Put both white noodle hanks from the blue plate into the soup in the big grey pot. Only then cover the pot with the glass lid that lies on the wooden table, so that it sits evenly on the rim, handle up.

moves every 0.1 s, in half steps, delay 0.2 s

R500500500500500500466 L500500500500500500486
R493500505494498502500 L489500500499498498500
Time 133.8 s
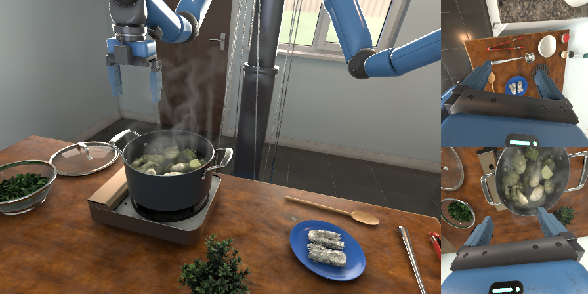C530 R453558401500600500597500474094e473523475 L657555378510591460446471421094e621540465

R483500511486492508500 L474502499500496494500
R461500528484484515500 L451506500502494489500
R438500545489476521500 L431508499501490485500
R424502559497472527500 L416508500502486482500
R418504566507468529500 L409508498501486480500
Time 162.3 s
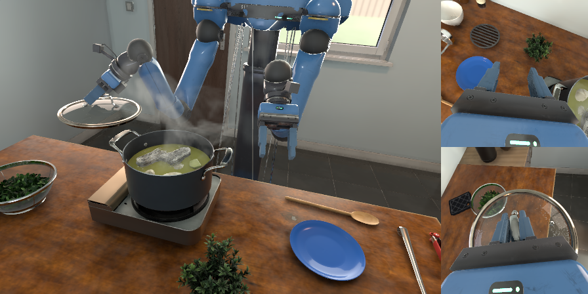C530 R399579450426567494491500600022e465604496 L540582381496567426400501507060e568604469

R587486432500468500500
R587494432502470499500
R587498432501470497500
R587500432499470498500
R588500434500470500500
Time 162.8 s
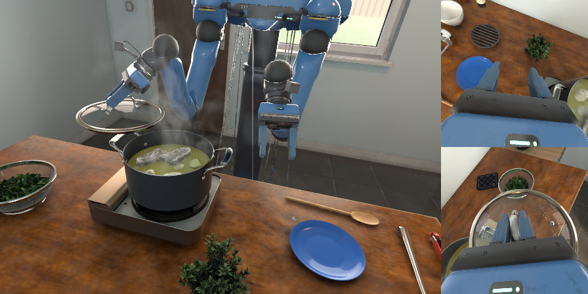C530 R425574430432567470460499591022e476602490 L540582381496567426400501507060e568604469

R588502434500470500500
R586500435499470498500
R587500437499470498500
R586500439500472500500
R579502444500474500500
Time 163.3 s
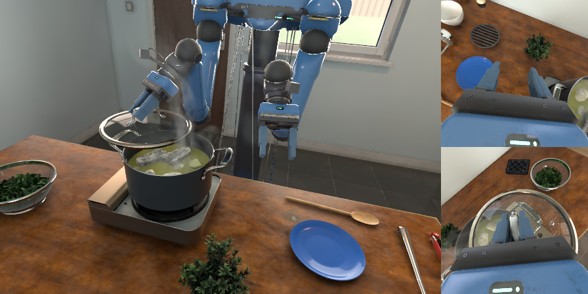C530 R449575411443567452435500576022e486601486 L540582381496567426400501507060e568604469

R561500457500480500500
R539498472500486500500
R518496487
hold
R501496502
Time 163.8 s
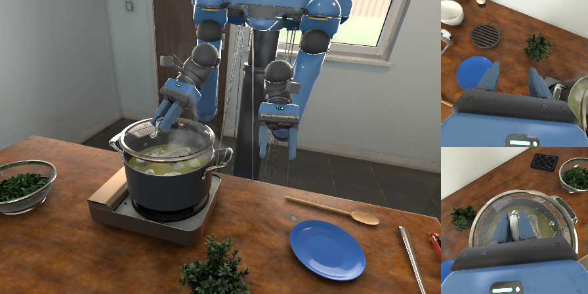C530 R465576400453567443422499563022e493599484 L540582381496567426400501507060e568604469

hold
R501498504
R503510501
R503522501
R503524501
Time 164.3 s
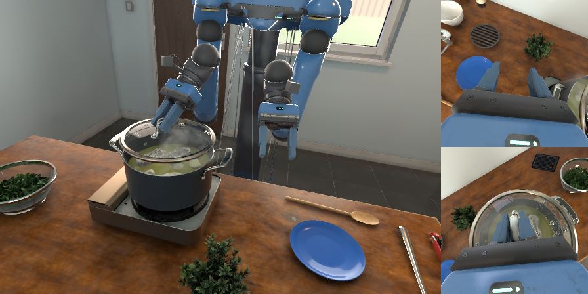C530 R466576399453567442422499563022e493598484 L540582381496567426400501507060e568604469

R503520501
R503518501
R503516501
R503512501
R501512502
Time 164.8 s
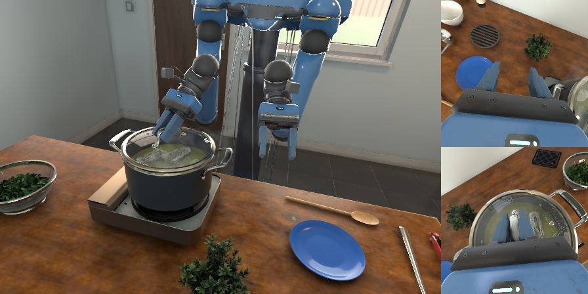C530 R466583399453567442422499563022e493602487 L540582381496567426400501507060e568604469

R501506504
hold
hold
hold
R500502500500498500533
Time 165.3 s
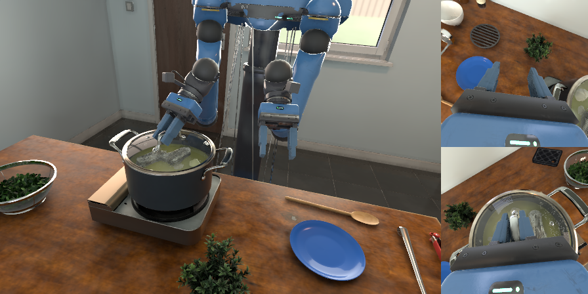C530 R466586399453567442422499563022e493603489 L540582381496567426400501507060e568604469

hold
hold
hold
hold
hold
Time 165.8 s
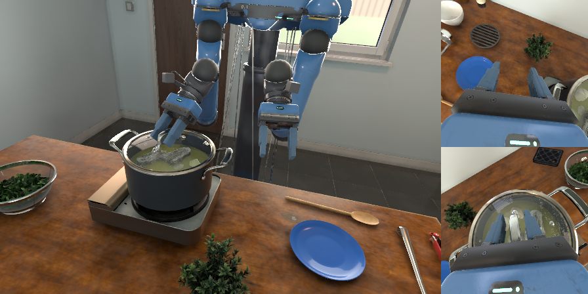C530 R466586399454567442422499562048e493603489 L540582381496567426400501507060e568604469

R501490504
R505474507498500501500
R513456517497500503500
R525440531493500505500
R536436544491500505500
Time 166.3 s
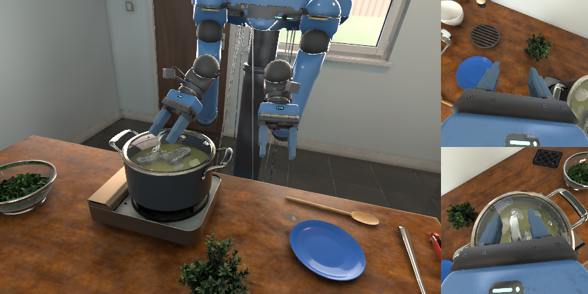C530 R467582400453566441422500562055e493603488 L540582381496567426400501507060e568604469

R544438554494502507500
R548444559494502507500
R546448557493500505500
R538458548495500504500
R526470533497500503500
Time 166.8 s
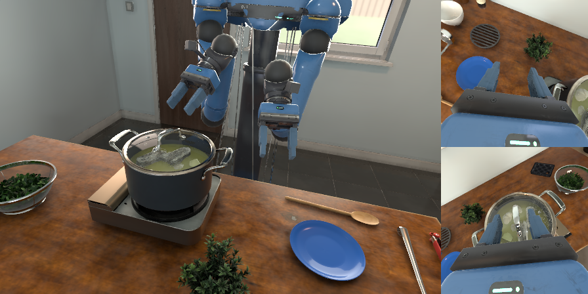C530 R476567412450560437422500562055e500601488 L540582381496567426400501507060e568604469

R515482518497500503500
R507492506
R501498502
hold
hold
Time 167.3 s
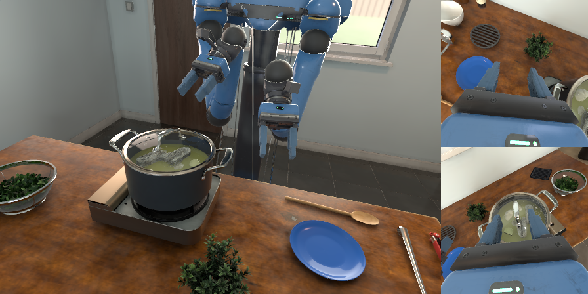C530 R483560420448556435422500562055e506601488 L540582381496567426400501507060e568604469

hold
hold
hold
hold
hold
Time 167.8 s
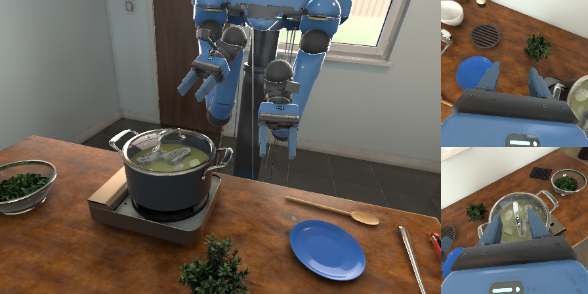C530 R483560420448556435422500562055e506601488 L540582381496567426400501507060e568604469

hold
hold
hold
hold
hold
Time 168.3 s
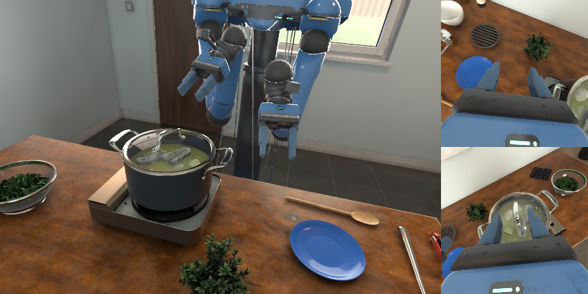C530 R483560420448556435422500562055e506601488 L540582381496567426400501507060e568604469

hold
hold
hold
hold
hold
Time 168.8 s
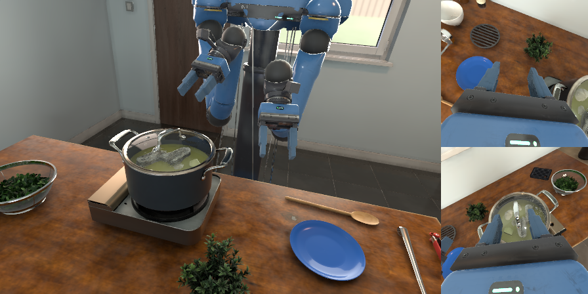C530 R483560420448556435422500562055e506601488 L540582381496567426400501507060e568604469

done
